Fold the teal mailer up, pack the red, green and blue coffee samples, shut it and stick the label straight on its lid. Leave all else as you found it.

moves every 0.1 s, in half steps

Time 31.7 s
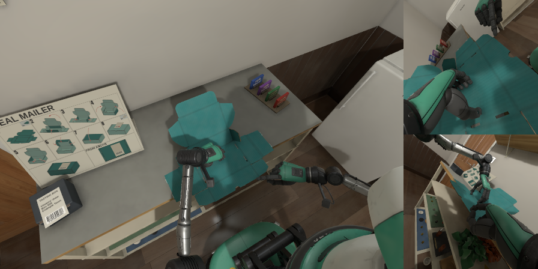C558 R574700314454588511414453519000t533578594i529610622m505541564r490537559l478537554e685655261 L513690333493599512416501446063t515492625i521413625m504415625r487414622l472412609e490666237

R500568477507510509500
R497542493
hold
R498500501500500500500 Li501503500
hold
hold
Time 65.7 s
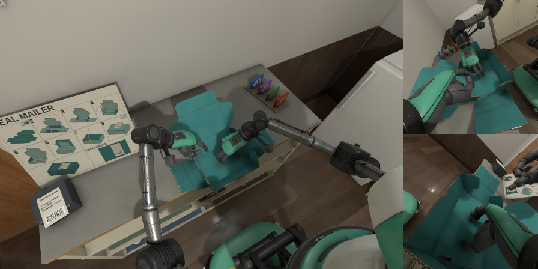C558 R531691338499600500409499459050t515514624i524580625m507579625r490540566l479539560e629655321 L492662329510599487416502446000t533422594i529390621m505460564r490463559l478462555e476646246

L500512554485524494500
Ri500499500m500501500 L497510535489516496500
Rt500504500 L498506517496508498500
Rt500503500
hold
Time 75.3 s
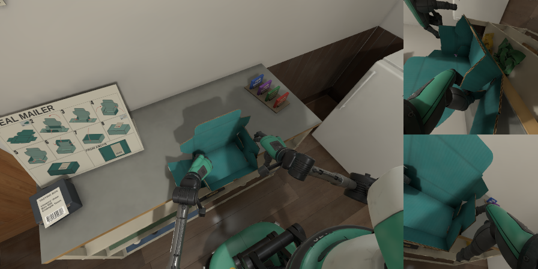C558 R559673334495598520475479595096t515488623i523597627m506607625r490540566l479539560e643671299 L497685330467571563416509447000t510460623i524450625m506448625r490457556l478458551e482663207

R489508480511530501500i501502499
R487506490513524500500i501501500
R489504496510518500500i500499501
Ri500497501
R498502501i500499500
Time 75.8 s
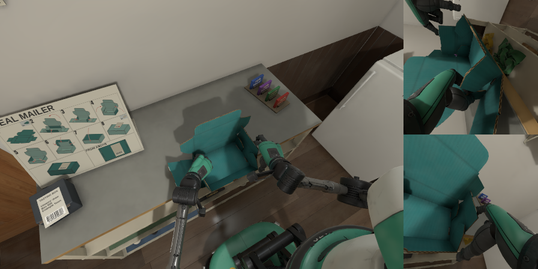C558 R557674332497596528491472596096t515488623i523598626m506607625r490540566l479539560e637674297 L497685330467571563416509447000t510460623i524450625m506448625r490457556l478458551e482663207

hold
Ri501500500
Ri500498500
Ri500498501
Ri499498501
R497502502
Ri500500499
Ri501502499
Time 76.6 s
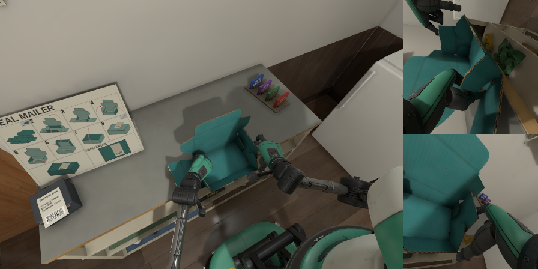C558 R557674333497596528491472596096t515488623i523596626m506607625r490540566l479539560e637674297 L497685330467571563416509447000t510460623i524450625m506448625r490457556l478458551e482663207

Ri501503499
Ri501500500
hold
Ri500498501
Ri500498501
R497500500i500499500
R492500493502502499500i500501499
R488500484503504500500i501502499e482508487
R484500480503504500500i501500500e475512479
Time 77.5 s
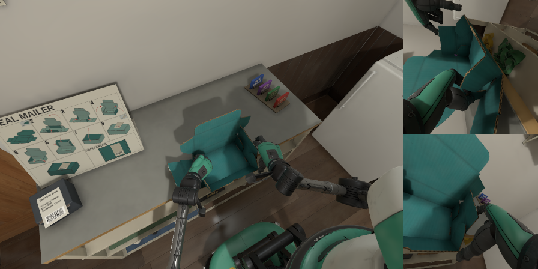C558 R556674331498596529492471595096t515488623i523598626m506607625r490540566l479539560e635674296 L497685330467571563416509447000t510460623i524450625m506448625r490457556l478458551e482663207

R482502481503504500500i501498501e474512474
R479506486504502499500i500497501e477510478
R477508488504500499500i500497501e480510478
R477512490504500499500i500497500e485510478
R480518491507498499500i501497501e491510476
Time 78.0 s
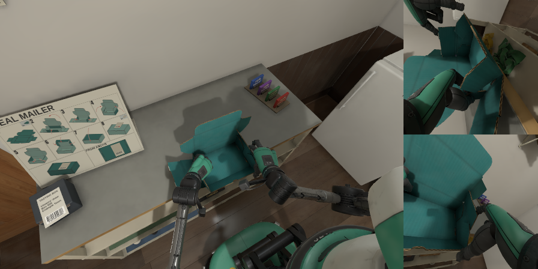C558 R551675328498595532495468595096t515488623i521600626m506607625r490540566l479539560e630677290 L497685330467571563416509447000t510460623i524451625m506448625r490457556l478458551e482663207

R481524492510498500500i503496501e500508477
R482530494510498500500i503493502e506508475
R488532497507498499500i504493501e508506475
R490536498506498498500i504493502e514506476
R496528501503498498500i503492502e510504484
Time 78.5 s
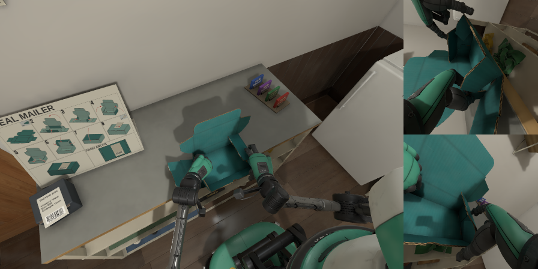C558 R548680326497591541495459591096t515488623i523602625m506607625r490540566l479539560e630679284 L497685330467571563416509447000t510460623i524451625m506448625r490457556l478458551e482663207

R497520502499498498500i502489503
Ri502489502
hold
R500512503i502489502
Ri501487503
hold
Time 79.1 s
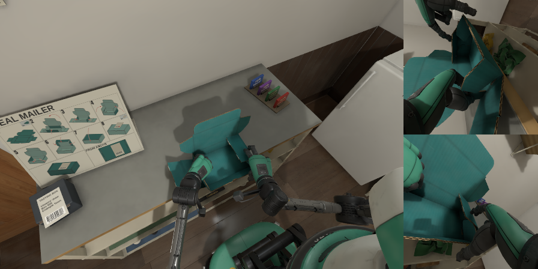C558 R548680326497590543495457590096t515488623i524602625m506607625r490540566l479539560e631679283 L497685330467571563416509447000t510460623i524451625m506448625r490457556l478458551e482663207

Rt501506502i500483504
Rt503515503i501494502
Rt503521504
Rt501518503
Rt501518501
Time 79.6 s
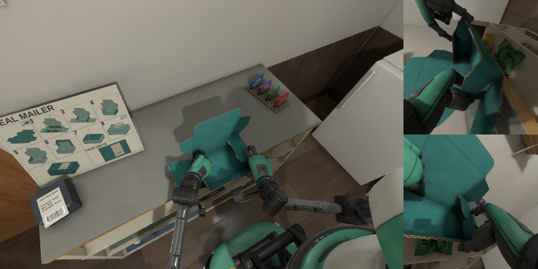C558 R548680326497590543495457590084t518506627i524602625m506607625r490540566l479539560e631679283 L497685330467571563416509447000t510460623i524451625m506448625r490457556l478458551e482663207

Rt501518500
Rt500517500
Rt500514500
Rt500507500
Rt500502500
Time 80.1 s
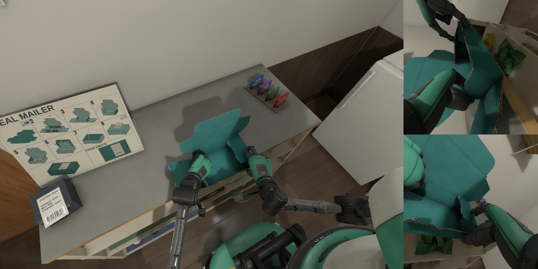C558 R548681326497591542495458590067t518523627i524602625m506607625r490540566l479539560e631679283 L497685330467571563416509447000t510460623i524451625m506448625r490457556l478458551e482663207

Ri501494502
hold
Rt500502500
Rt500506499
Rt500509499
Rt500511499
Rt500509499
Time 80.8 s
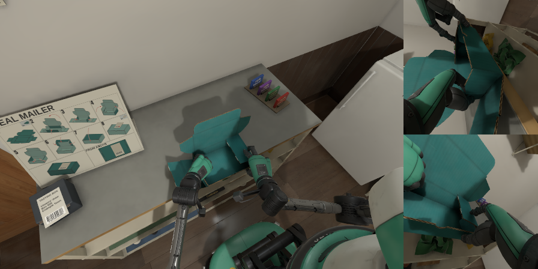C558 R548681326497591542495458590063t518526627i524601626m506607625r490540566l479539560e631679283 L497685330467571563416509447000t510460623i524451625m506448625r490457556l478458551e482663207

Rt500505499
hold
Rt499496498
Rt499495499
Rt500510498
